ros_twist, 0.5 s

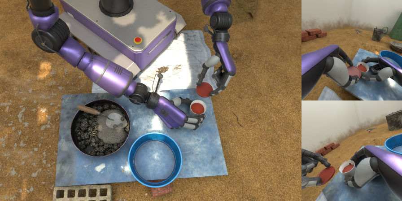R 750 -189 131, 40 73 -55, 90 -43 7, 68, tips 27 33 218, 41 130 219, 11 125 219, -18 75 98, -39 74 89. L 725 -77 213, -6 -68 -73, -100 9 0, 36, tips 27 -39 217, 27 -125 219, 11 -79 109, -18 -75 98, -39 -74 89. Camera 833 -685 1242, -25 32 -91, 77 64 1

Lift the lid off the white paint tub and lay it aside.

right_twist: {linear: {x: 0.000, y: 0.000, z: 0.000}, angular: {x: 0.00, y: 0.00, z: 0.00}}
right_gripper: {position: 0.054}
right_thumb: {thumb_x: 0.000, thumb_y: 0.000, thumb_z: 0.000}
right_index: {index_x: 0.000, index_y: 0.000, index_z: 0.000}
right_middle: {middle_x: 0.000, middle_y: 0.000, middle_z: 0.000}
right_ring: {ring_x: 0.000, ring_y: 0.000, ring_z: 0.000}
right_little: {little_x: 0.000, little_y: 0.000, little_z: 0.000}
left_twist: {linear: {x: -0.006, y: 0.012, z: -0.116}, angular: {x: 0.00, y: -0.01, z: 0.01}}
left_gripper: {position: 0.021}
left_thumb: {thumb_x: 0.000, thumb_y: 0.000, thumb_z: 0.000}
left_index: {index_x: 0.000, index_y: 0.000, index_z: 0.000}
left_middle: {middle_x: 0.000, middle_y: 0.000, middle_z: 0.000}
left_ring: {ring_x: 0.000, ring_y: 0.000, ring_z: 0.000}
left_little: {little_x: 0.000, little_y: 0.000, little_z: 0.000}
